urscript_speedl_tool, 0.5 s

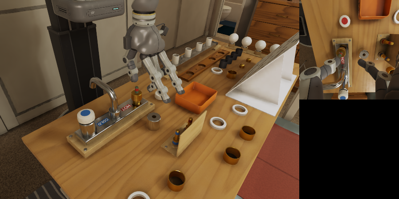R -8 327 536, 1 100 0, 71 -1 -71, 50, tips 0 -38 176, 30 125 157, 0 35 178, -30 125 157. Base. Camera 468, 3 60 80, 100 -4 0

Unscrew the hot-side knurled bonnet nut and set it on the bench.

speedl(in_tool([0.008, -0.061, 0.073, 0.00, -0.01, 1.49]), a=5)
rq_move(171)
set_thumb([0.000, 0.000, 0.000])
set_index([0.000, 0.000, 0.000])
set_middle([0.000, 0.000, 0.000])
set_ring([0.000, 0.000, 0.000])
set_base([0.000, 0.000, 0.000])
